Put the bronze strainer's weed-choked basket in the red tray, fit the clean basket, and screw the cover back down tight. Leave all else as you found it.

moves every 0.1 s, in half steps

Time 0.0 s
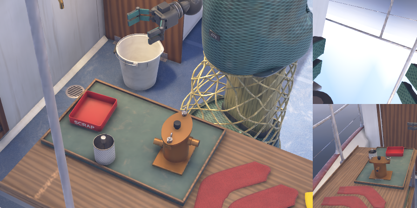C545 R494774611420507440560502420112e476698720

hold
B500500506
B500500521
R502500498 B500500538
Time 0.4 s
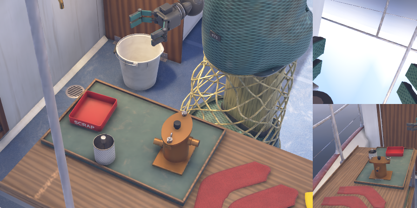C545 R498773607423507437563502423112e476699717

B500500545
R502500496 B500500540
B500500526
hold
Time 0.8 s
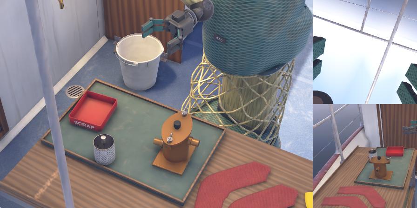C545 R509774596429507430570502429112e476698701

R498500504
hold
hold
hold
hold
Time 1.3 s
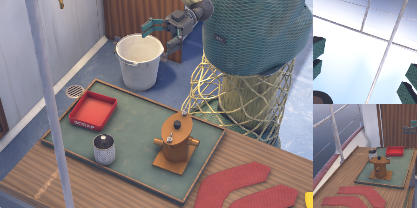C545 R508774596429507430570502429112e476699702

R512498473504508480460
R525498446508518457460
R536508427511524443460
R539520424511526439460
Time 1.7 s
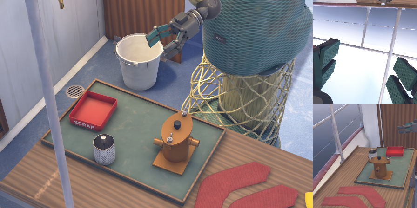C545 R513774586426530439560489421072e475701694

R538528428508530437473
R536534431508532435500
R534540433510536435500
R533544437510536435500
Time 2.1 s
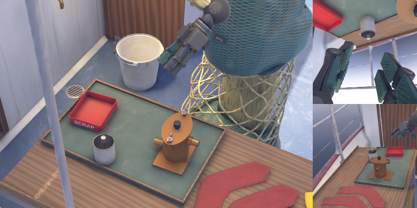C545 R521782571437567461528473408045e474711676

R531546439510538435500
R529548443512540437500
R527548447515540438500
R526550450517540440500e473586444
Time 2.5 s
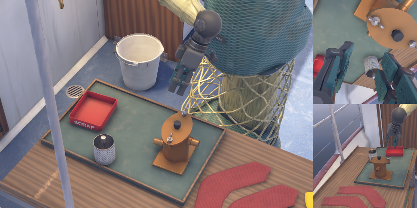C545 R527791560463591482492477403045e470726662

R522548458517538444500e473588450
R519544466516534450500
R510526481509520471500
R504508496503506490500
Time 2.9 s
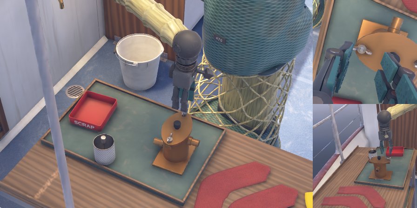C545 R532800551499600500460500408045e466742653

hold
hold
R505526506
R509550509
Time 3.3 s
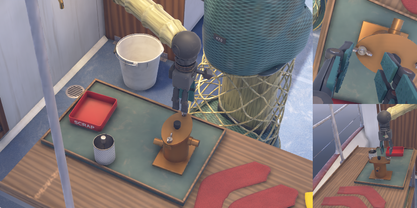C545 R532802552500600500460500408045e465743653

R507558507
R502550502
R502534500
R500516500
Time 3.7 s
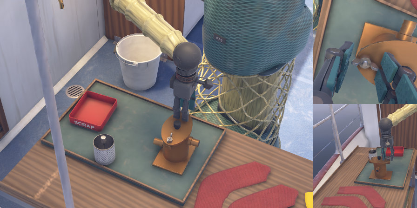C545 R533813553500600500460500408045e464746652

hold
hold
R502500500500500500460
R502500500500500500460
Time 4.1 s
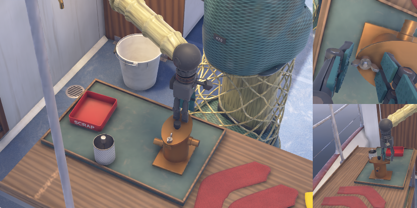C545 R533813553500600500460500408042e464747652

R500500500500500500460
R500500500500500500478
hold
hold
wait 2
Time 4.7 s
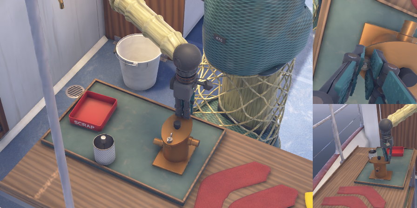C545 R533813553500600500460500408013e464747652

R500500502500456502500e492522495
R500500502500410502500
R498500502500392500500
R498500502500392500500
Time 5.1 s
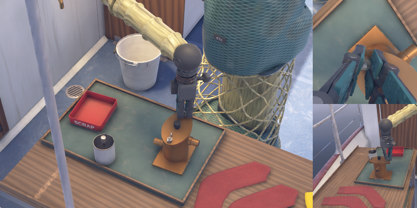C545 R534813553500600500521500402013e462752651

R498500502500392500500e487538493
R498500502498392500500
R498500502498394500500
R498500502500396500500e492534495
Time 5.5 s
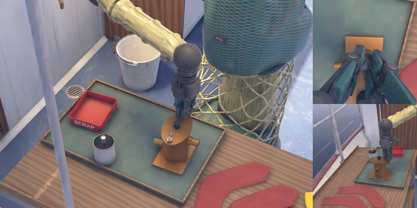C545 R534813553500600500585500447013e460759649

R498500502500396500500
R498500502500396500500
R498500502500398500500
R498500502500396500500e493530495
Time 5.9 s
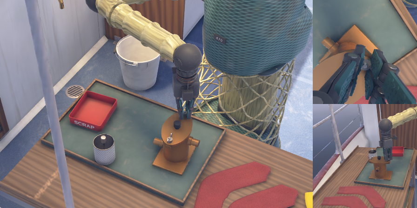C545 R534813553500600500598500520013e459765648

R498500502498396500500
R498500502498398500500
R498500502500396500500e496526496
R498500502500396502500
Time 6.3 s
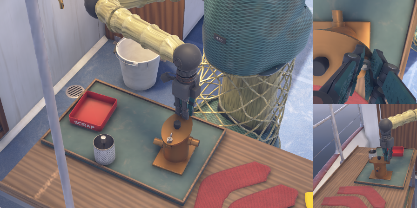C545 R534813553500600500556500583013e458770647

R496500502500396502500
R496500502500396500500e497526494
R496500502500398500500
R496500502498398500500
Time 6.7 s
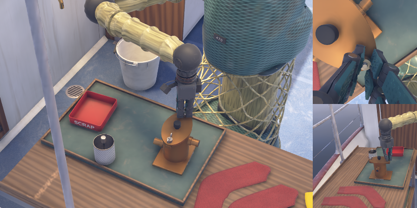C545 R534813553500600500483500598013e458775646

R498500502498396500500
R498500502500396502500e500520496
R498502502500398502500
R498502502500398500500
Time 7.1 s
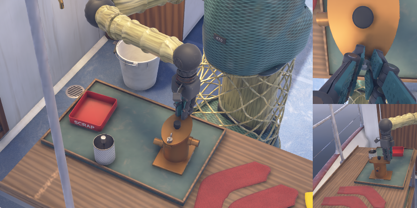C545 R534813553500600500419500559013e458779645

R496502502498396500500
R496502502498396500500e500518496
R496502502500398502500
R498502502500398502500e501520494
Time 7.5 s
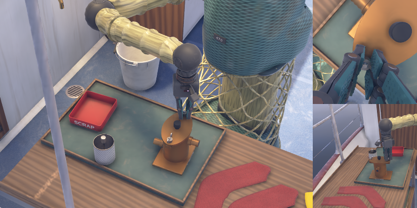C545 R534813553500600500401500486013e458782644

R498502502500400502500
R496502502500436500500
R496502502500474500500
hold
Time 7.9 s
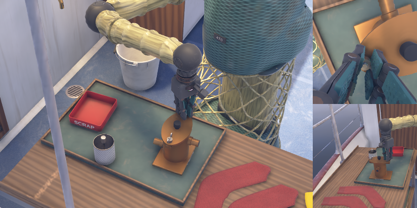C545 R534813553500600500414500450013e458784643

hold
R498502502500500500532
hold
R498500500
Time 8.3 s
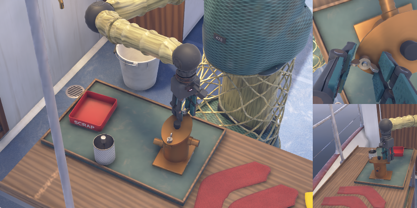C545 R533813553500600500414500450045e458784644

hold
R502500500500504500500
R500500500500540500500
R500500500500580500500
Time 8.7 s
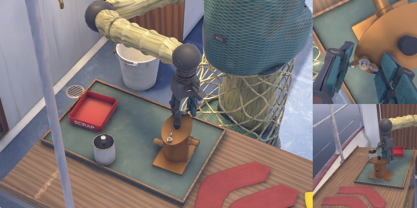C545 R533813553500600500408500461045e458783644

R500498500502600500500e500490502
R500500502502604500500
R500500500500604500500
R500498500500602500500e500488502
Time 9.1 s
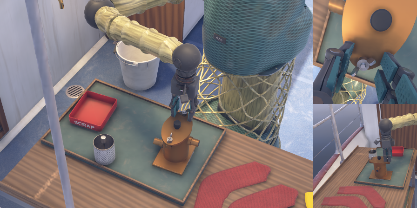C545 R533813553500600500406500535045e457780645

R502500500502604500500
R502502500502604500500
R500500500500604500500e500482504
R500496500500604500500
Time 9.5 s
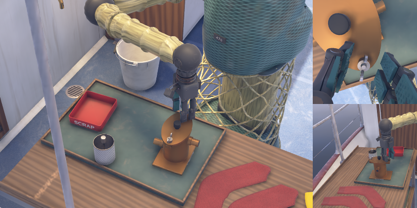C545 R533813553500600500468500595045e458777645

R500500500500604500500
R502500500500604500500e500484504
R502498502500604500500
R500500500500604498500
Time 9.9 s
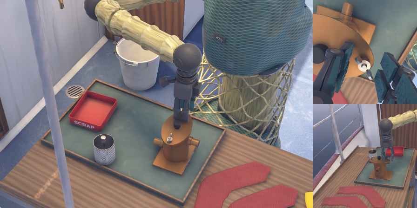C545 R533813553500600500544500590045e458773646

R500500500500604498500e501482506
R500500500502598500500
R500500500502564500500
hold
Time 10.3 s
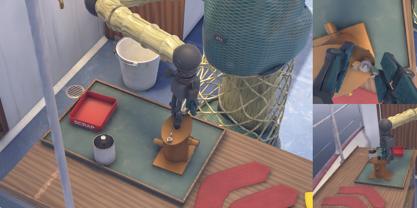C545 R533813553500600500586500552045e458768647

hold
hold
R502500500500500500460
R502500500500500500460
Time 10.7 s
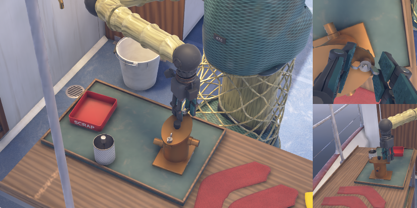C545 R533813553500600500586500550029e458768647

R500500500500500500461
hold
hold
hold
R498500500500480500500
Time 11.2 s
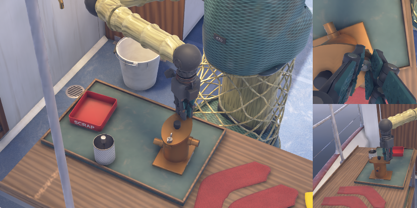C545 R534813553500600500586500550013e458768647

R498500500498440500500
R498500500498410500500e497524494
R498500500498400500500
R498500500498400500500
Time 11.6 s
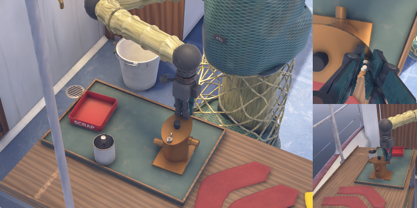C545 R534813553500600500545500589013e458772646

R498500500498398502500e499522494
R498500502498398502500
R498500502500398500500
R498500502500398500500
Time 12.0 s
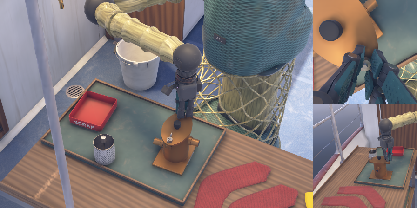C545 R534813553500600500480500598013e458776645

R498500502500398500500e500518496
R498500502498398500500
R498500502498398500500e500518496
R498500502500398502500
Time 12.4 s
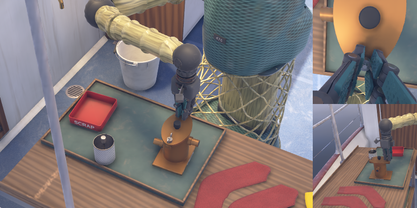C545 R534813553500600500418501557013e458780645

R498500502500398502500e500518496
R498500502498398500500
R498500502500398500500
R496500502500398500500
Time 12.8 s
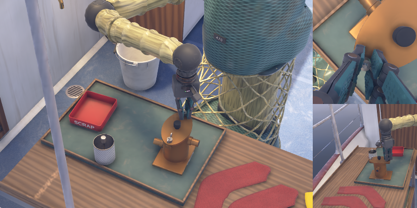C545 R534813553500600500401500484013e458783644

R498500502500424500500e500514498
R496500502500466502500
hold
hold
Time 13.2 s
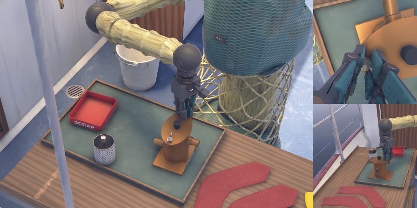C545 R534813553500600500417500444013e458784643

R498500502500500500532
hold
hold
hold
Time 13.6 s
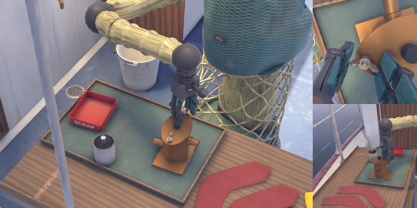C545 R533813553500600500417500444045e458785643

R500500500500510500500e500486502
R500498500500546500500e499454510
R500498500500582500500
R502498500500600500500
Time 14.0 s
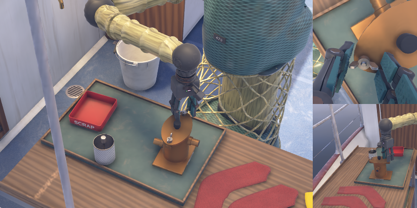C545 R533813553500600500407500464045e457778645

R502500500500602500500
R500500500500600500500
R500498500502600500500
R500498500502600498500e502482504
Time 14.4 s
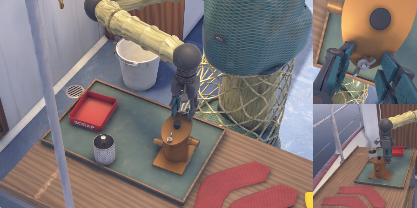C545 R533813553500600500412500547045e458773646

R502500500500600500500
R500500500500600500500e502480504
R502498500500602500500
R500500500500602500500
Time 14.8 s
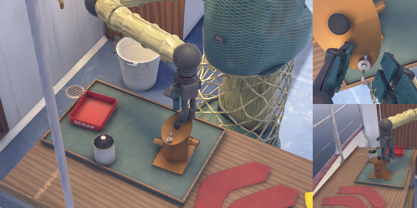C545 R533813553500600500460500592045e458768647

R500500500500602500500e503480506
R500498500500604498500
R500498500502606498500
R500498500502606500500
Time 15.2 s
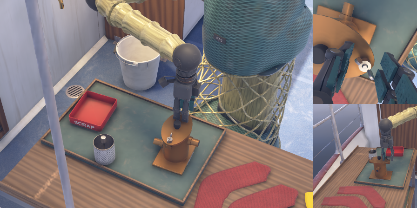C545 R533813553500600500545500589045e459763649

R502500500500606500500e505474506
R502500500500606500500
R500500500500606500500
R500500500500604500500
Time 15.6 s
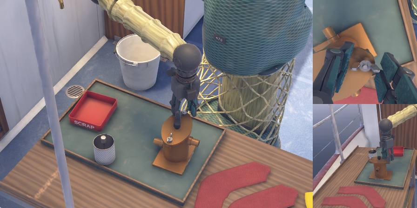C545 R533814553500600500596500530045e461756650

R502498500500604498500e509472507
R502498502502606498500
R500498500502606500500
R502498500500606500500e513464507
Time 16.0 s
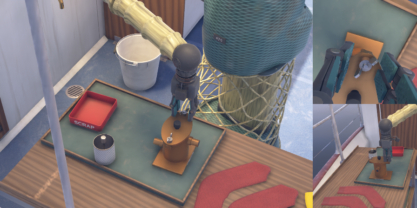C545 R533813553500600500588500453045e463748652

R502500500500606500500
R500500500500606500500
R500498500500606500500
R502498500500604500500e519462508
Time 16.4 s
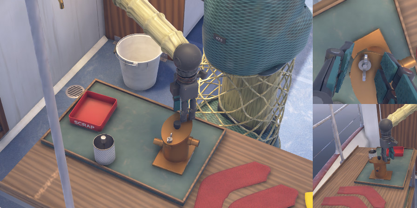C545 R533813553500600500527500404045e467740653

R500498500502606498500
R500500500502608498500
R502498500500598500500
R504498500500570500500
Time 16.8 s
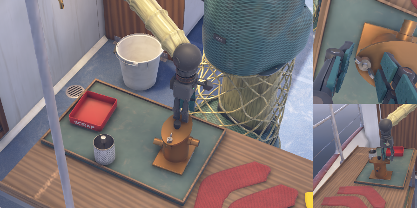C545 R533813553500600500451500413045e473731655

R500500500500544500500
R498500500500534500500e506490501
R502500500500534500500e512484501
R504500500502534500500e547446506
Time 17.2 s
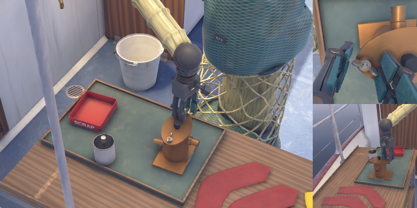C545 R533813553500600500427500431045e475727655

R504500500502532500500e587408512
R502496500500520500500e573426512
R500496500498508500500
hold
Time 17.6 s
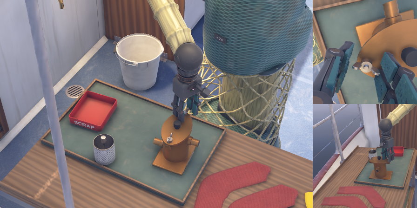C545 R534813553500600500417500444045e488713657

hold
hold
hold
R500500500
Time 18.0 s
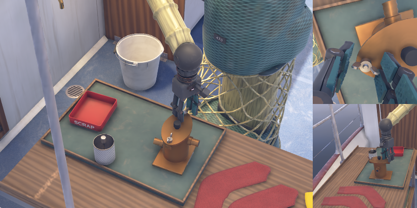C545 R534813553500600500417500444045e488713657

R502498500
hold
hold
hold
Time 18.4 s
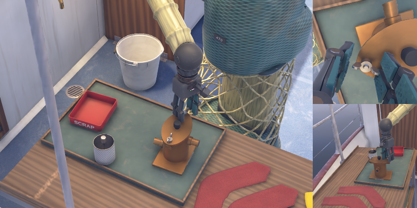C545 R534813553500600500417500444045e488713657

R496500502500502500500
R494500503e504494504
R496500502500502500500
hold
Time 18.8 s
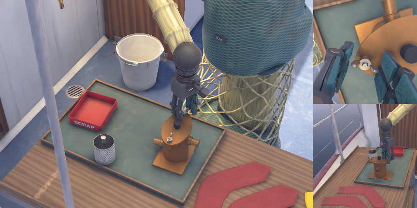C545 R533813553500600500417500445045e489712658

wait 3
R500500500
R498500500
hold
hold
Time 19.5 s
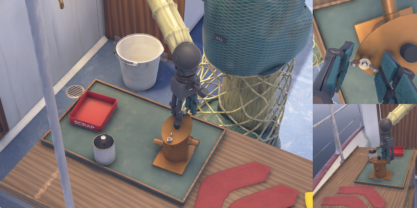C545 R533813553500600500416500445045e489712658

hold
R500500500500500500460
R500500500500500500460
R500500500500500500460
R500500500500500500476
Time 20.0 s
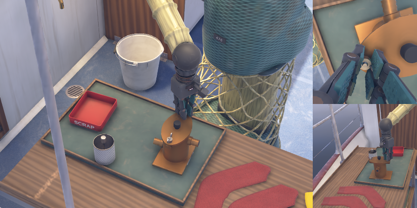C545 R533813553500600500416500445013e489713658

hold
hold
R498500500500474500500
R498500500500430502500
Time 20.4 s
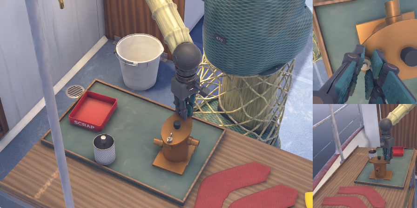C545 R533813553500600500421500439013e487714658

R498500500500400502500
R498500502498390500500
R498500502498388500500
R496500502500388500500
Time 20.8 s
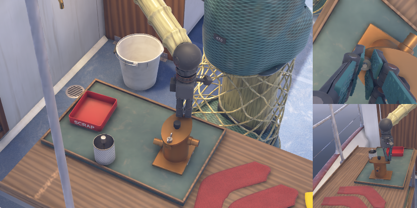C545 R533813553500600500498500400013e477724656

R496500502500390500500
R496500502498388500500
R496500502498388500500
R496500502498390500500
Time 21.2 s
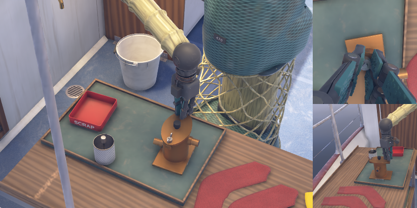C545 R533813553500600500572500431013e470734655

R496500502500394502500
R496500502500394502500
R496500502498394500500
R496502502498394500500e477548492
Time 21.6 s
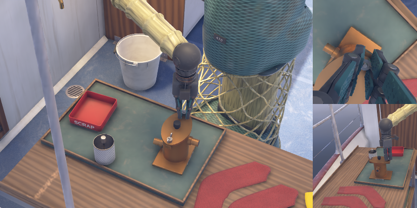C545 R533813553500600500600500503013e465743653

R496502502500392502500
R496502502500394502500
R496502502500394502500
R494502503498394500500
